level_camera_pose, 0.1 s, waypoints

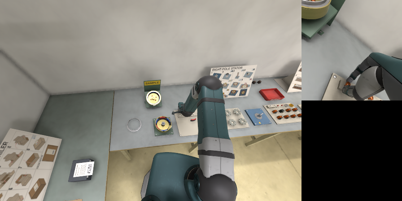R 247 926 539, 0 100 4, 13 -4 99, 1, tips 15 35 124, 16 58 126, 6 44 70. Base. Head 14 55. Camera 1758, 0 82 57, 100 0 0
R562732385500600504513496599001t500500500i500500500m500500500 B500500500 E500500

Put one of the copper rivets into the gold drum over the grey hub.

R561723384501600504513496599000t500503499i500496498m500500498 E496499
